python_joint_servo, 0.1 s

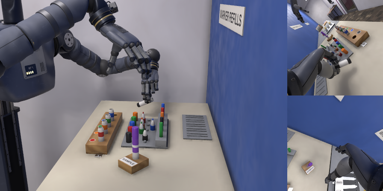R joints 97 34 -67 98 -114 98 -123, 580 -131 324, 0 0 -100, 100 0 0, 96, tips 15 -12 123, 21 106 124, 4 106 125, -13 107 122, -28 104 102. L joints 8 56 4 102 101 -84 -70, 448 340 82, 17 -16 -97, -15 97 -18, 17, tips 15 -31 125, 24 -63 126, 6 -63 126, -10 -41 59, -21 -41 54. Torso joints 701. Base. Camera 945 -867 517, -38 87 -31, 92 39 -1
right.servo_j([1.689, 0.598, -1.171, 1.713, -1.986, 1.705, -2.142])
right.gripper.move(0.096)
right.move_thumb(0.015, -0.012, 0.123)
right.move_index(0.021, 0.106, 0.124)
right.move_middle(0.004, 0.106, 0.125)
right.move_ring(-0.013, 0.107, 0.122)
right.move_little(-0.028, 0.104, 0.102)
left.servo_j([0.148, 0.984, 0.074, 1.785, 1.764, -1.471, -1.219])
left.gripper.move(0.017)
left.move_thumb(0.015, -0.031, 0.125)
left.move_index(0.024, -0.063, 0.126)
left.move_middle(0.006, -0.063, 0.126)
left.move_ring(-0.010, -0.041, 0.059)
left.move_little(-0.021, -0.041, 0.054)
torso.move(0.701)
base.move(0.000, 0.000, 0.000)

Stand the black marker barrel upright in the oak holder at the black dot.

left.servo_j([0.031, 0.960, 0.184, 1.895, 1.786, -1.437, -1.333])
left.gripper.move(0.002)
left.move_thumb(0.015, -0.038, 0.123)
left.move_index(0.023, -0.059, 0.125)
left.move_middle(0.006, -0.059, 0.124)
left.move_little(-0.021, -0.040, 0.053)
